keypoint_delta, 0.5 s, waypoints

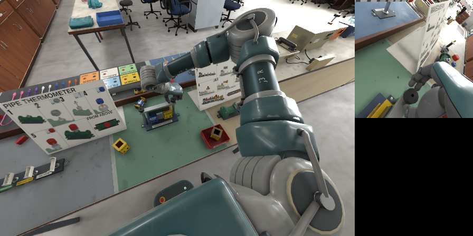R -23 484 428, 0 100 1, 83 0 56, 35, tips 15 22 124, 24 72 125, 6 72 125, -10 40 66, -21 39 60. Base. Head -24 57. Camera 653, 0 84 54, 100 0 0

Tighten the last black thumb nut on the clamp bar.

R501500501553501471446500527t500500500i500500500m500500500r500500500l500500499 B500500500
